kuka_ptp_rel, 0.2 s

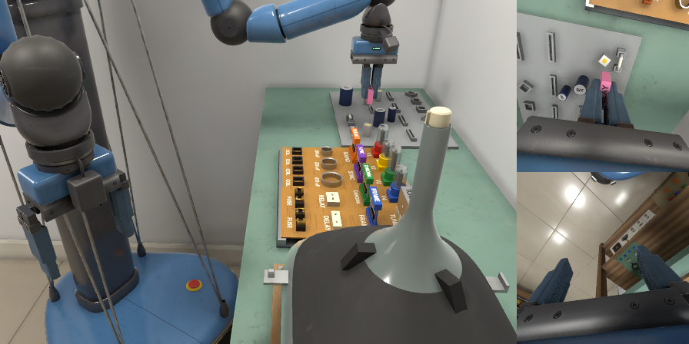R joints 17 -9 121 0 -113 -9, 357 -301 862, 0 0 -100, 14 99 0, 94. L joints 27 12 97 0 -109 92, 458 407 861, 0 1 -100, -87 -49 -1, 11. Torso joints 698. Base. Camera 782 -547 1221, -48 72 -51, 84 55 -2

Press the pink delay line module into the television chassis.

L: PTP_REL {A1 -6.57, A2 -1.01, A3 2.04, A4 0.11, A5 -1.02, A6 7.08}
L: GRIP(0.0)
